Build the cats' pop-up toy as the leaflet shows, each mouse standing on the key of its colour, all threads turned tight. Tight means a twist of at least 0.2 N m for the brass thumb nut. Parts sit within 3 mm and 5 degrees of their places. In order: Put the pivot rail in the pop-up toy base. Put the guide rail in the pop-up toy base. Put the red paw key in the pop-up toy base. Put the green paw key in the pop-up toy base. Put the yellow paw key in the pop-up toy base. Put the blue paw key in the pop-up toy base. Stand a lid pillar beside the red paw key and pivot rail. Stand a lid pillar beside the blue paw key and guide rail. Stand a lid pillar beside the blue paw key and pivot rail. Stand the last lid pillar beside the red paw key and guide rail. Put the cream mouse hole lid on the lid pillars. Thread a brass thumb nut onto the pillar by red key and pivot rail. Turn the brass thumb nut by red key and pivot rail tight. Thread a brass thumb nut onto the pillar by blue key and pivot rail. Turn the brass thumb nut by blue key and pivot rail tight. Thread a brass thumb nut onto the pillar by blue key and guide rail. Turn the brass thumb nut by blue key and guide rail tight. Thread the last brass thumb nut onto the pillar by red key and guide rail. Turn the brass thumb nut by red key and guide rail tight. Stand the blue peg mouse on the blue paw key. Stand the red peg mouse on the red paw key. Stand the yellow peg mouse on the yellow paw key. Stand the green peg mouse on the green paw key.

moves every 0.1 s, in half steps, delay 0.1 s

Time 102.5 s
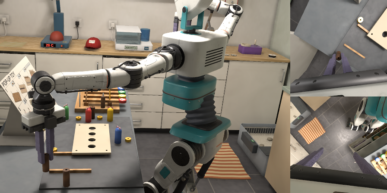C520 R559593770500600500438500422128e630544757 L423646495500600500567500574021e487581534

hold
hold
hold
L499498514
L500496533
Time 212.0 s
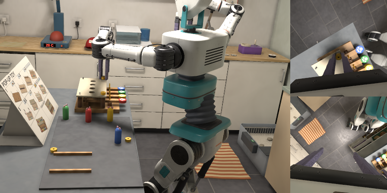C520 R560593770500600500437500422128e631544757 L447644713500600500593500463023e451583639

L500500500500616500500
L500500500500616500500
L500500500500618500500
L500500500500618500500
L500500500500618500500
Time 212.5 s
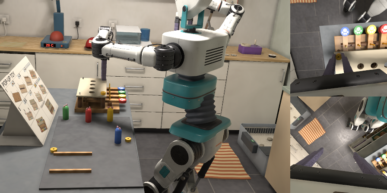C520 R560593770500600500437500422128e631544757 L447644714500600500507500400023e451582639

L500500500500616500500
L500500500500616500500
L500500500500618500500
L500500500500610500500
L500500500500568500500
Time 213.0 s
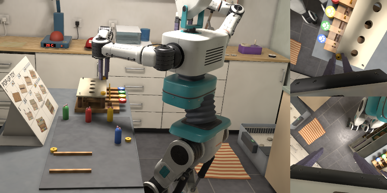C520 R560593770500600500437500422128e631544757 L447644714500600500413500451023e451582638

hold
hold
hold
L500500500500500500512
hold
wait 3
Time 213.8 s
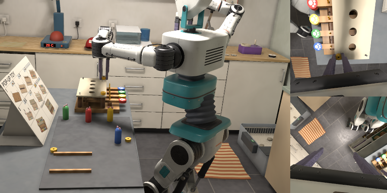C520 R560593770500600500437500422128e631544757 L447644714500600500402500479023e451581639

hold
L500500500500474500500
L501500498500428500500
L501500498500398500500
L500500500500390500500
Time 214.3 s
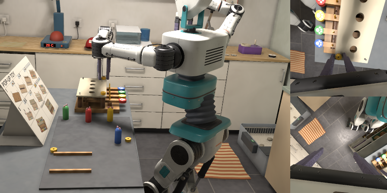C520 R560593770500600500437500422128e631544757 L447644714500600500411500454035e451582638

L500500500500388500500
L500500500500386500500
L500500500500386500500
L500500500500388500500
L500500500500388500500
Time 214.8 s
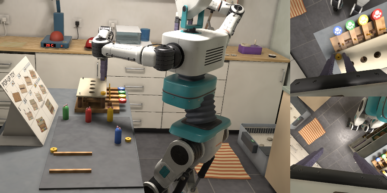C520 R560593770500600500437500422128e631544757 L447644713499600500498500400035e451582639

L500500500500386500500
L500500500500386500500
L500500500502388501500
L500500500502388501500
L500500500500388500500
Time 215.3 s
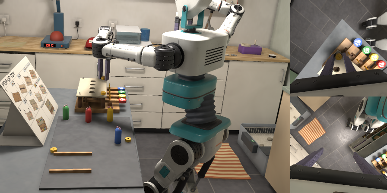C520 R560593770500600500437500422128e631544757 L447644714500600500587500451035e451582639

L500500500500386500500
L500500500500386500500
L500500500500388500500
L500500500500388500500
L500500500502388501500e500512497
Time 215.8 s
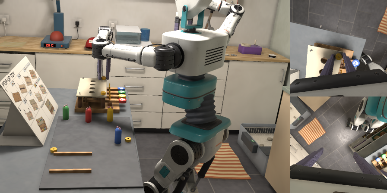C520 R560593770500600500437500422128e631544757 L447644713500600499584500554035e451583639

L500500500500386503500
L500502500500386500500
L500500500500388500500
L498500499500414500500
L500500500500460500500
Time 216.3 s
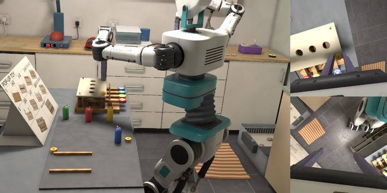C520 R560593770500600500437500422128e631544757 L447644714500600500492500600035e451585639

L500500500500490500500
hold
hold
L500500500500500500465
hold
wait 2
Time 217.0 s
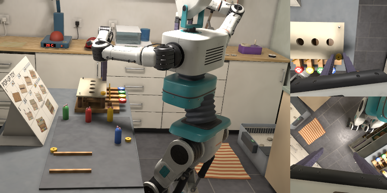C520 R560593770500600500437500422128e631544757 L447644713500600500474500597035e452586639

hold
hold
L500500500500518500500
L500500500500546500500
L500500500500566500500
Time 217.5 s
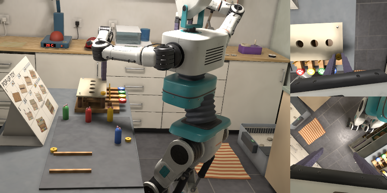C520 R560593770500600500437500422128e631544757 L447644714500600500484500599023e452586639

L500500500500572500500
L500500500500572500500
L500500500498570499500
L500500500498570499500
L500500500500572500500
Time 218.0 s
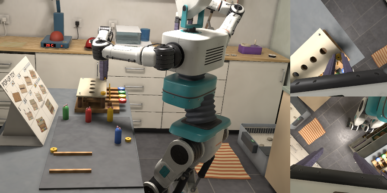C520 R560593770500600500437500422128e631544757 L447644714500600500550500587023e452585639

L500500500500572500500
L500500500500572500500
L500500500500572500500
L500500500500572500500
L500500500500572500500
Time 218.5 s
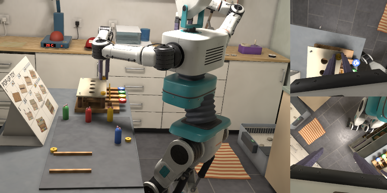C520 R560593770500600500437500422128e631544757 L447644714500600500594500535023e451584639

L500500500500572500500
L500500500500572500500
L500500500500572500500
L500500500500572500500
L500500500500572500500
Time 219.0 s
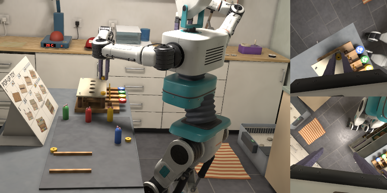C520 R560593770500600500437500422128e631544757 L447644714500600500594500467023e451583639

L500500500500572500500
L500500500500572500500
L500500500500572500500
L500500500500572500500
L500500500500572500500
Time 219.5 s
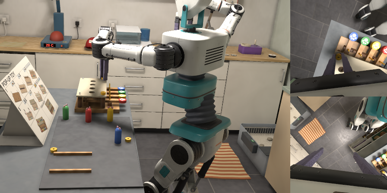C520 R560593770500600500437500422128e631544757 L447644714500600500552500415023e451583639

L500500500500572500500
L500500500500572500500
L500500500498572499500
L500500500498564499500
L502500501500544500500
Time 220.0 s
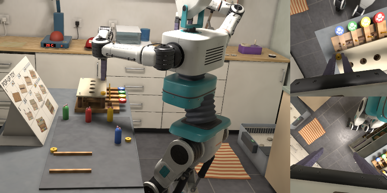C520 R560593770500600500437500422128e631544757 L447644714500600500488500401024e451582639

L502500501500530500500
L500500500500526500500
L500500500500526500500
L500500500500526500500
L500500500500536500500
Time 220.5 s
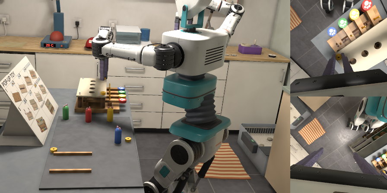C520 R560593770500600500437500422128e631544757 L447644714500600500461500408025e451582639

L500500500500554500500
L500500500500550500500
L500500500500526500500
hold
hold
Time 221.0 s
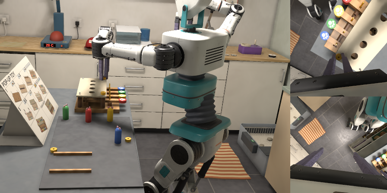C520 R560593770500600500437500422128e631544757 L447644714500600500432500427023e451582639

L500500500500514500500
L500500500500528500500
L500500500500522500500
hold
hold
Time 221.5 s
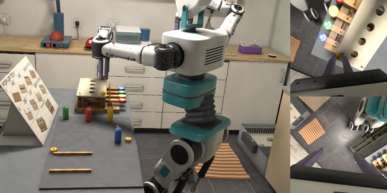C520 R560593770500600500437500422128e631544757 L447644714500600500424500435024e451582639

L500500500500502500517
hold
hold
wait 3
L500498500
L500486500
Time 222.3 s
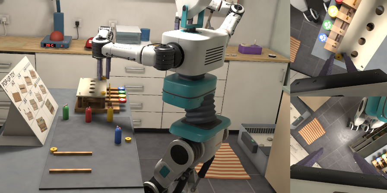C520 R560593770500600500437500422128e631544757 L447644714500600500423500436041e451582639

L501472496
L498460483500492500500
L494456465500484500500
L490472441500472500500
L488490417498462499500
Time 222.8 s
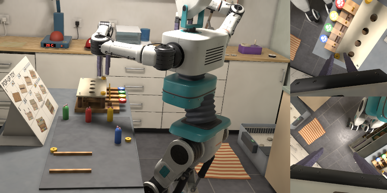C520 R560593770500600500437500422128e631544757 L447636710500600500427500432041e449578635

L483502398498452499500
L481506387500446500500
L482506380500444500500
L481506377500444497500
L482508380498444496500
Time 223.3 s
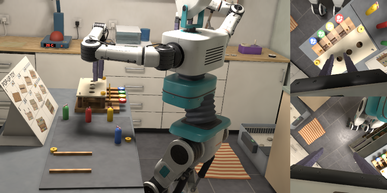C520 R560593770500600500437500422128e631544757 L442635682499600501465500406041e443579607

L482508380498444499500
L482508380498444499500
L482508380498442499500
L480506379498442499500
L482506380498444499500
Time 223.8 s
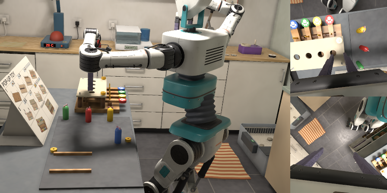C520 R560593770500600500437500422128e631544757 L437637648499600501519501402041e449581575

L482508380498446499500
L480508381498444499500
L482508380498444499500
L482508380498444499500
L480506381498444499500e568496441
